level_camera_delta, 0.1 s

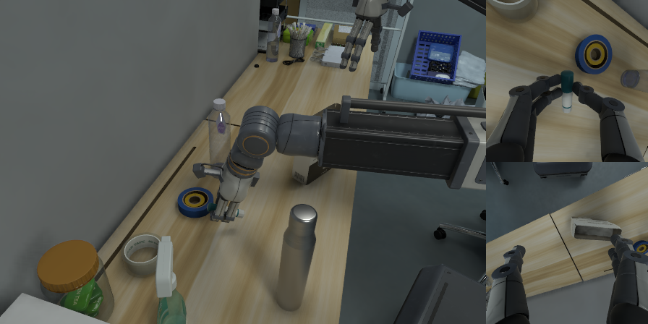R 291 324 867, 0 100 0, -62 0 -78, 126, tips 0 -75 146, 12 74 147, -12 74 147. L -34 558 583, -28 93 24, 0 -25 97, 12, tips 0 15 145, 12 -15 146, -12 -14 147. Camera 628, 2 60 80, 100 -3 0

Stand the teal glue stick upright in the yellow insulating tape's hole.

R500500500500500500500 L488497524507514527488t500483492i500513495m500515494
